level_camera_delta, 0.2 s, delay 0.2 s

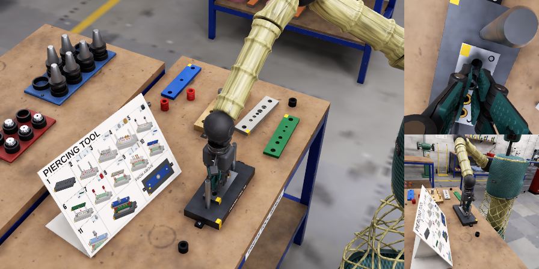R 47 1310 1184, 1 100 0, -88 1 48, 11. Base. Camera 1387, 0 68 73, 100 0 0

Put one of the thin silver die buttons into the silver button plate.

R500505500500500500490 B500500500
